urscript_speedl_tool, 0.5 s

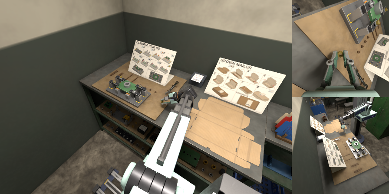R 128 717 694, -58 71 39, -23 -60 76, 16. Base. Camera 792, 0 70 72, 100 0 0

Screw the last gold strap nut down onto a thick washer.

speedl(in_tool([0.056, 0.072, 0.033, 0.26, -0.01, -1.26]), a=5)
rq_move(233)
set_base([0.000, 0.000, 0.000])
